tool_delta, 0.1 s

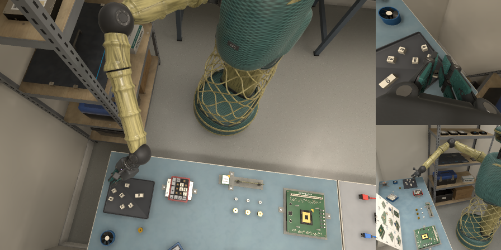R -321 1038 102, -59 72 -36, -53 0 85, 14. Base. Camera 1109, 0 94 33, 100 0 0

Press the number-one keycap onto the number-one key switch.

R491478468522500477486 B500500500
